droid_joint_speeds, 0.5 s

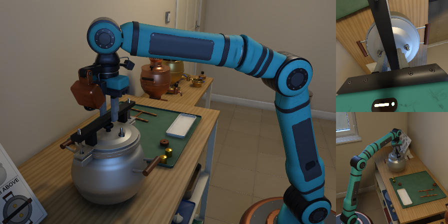R joints -27 18 65 0 97 -54, 748 345 255, 0 0 -100, -99 15 0, 28. Camera 414 994 601, 22 -88 -42, -97 -26 4

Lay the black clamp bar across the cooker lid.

[0.00, 0.00, 0.02, 0.00, -0.01, 0.01, 1.00]
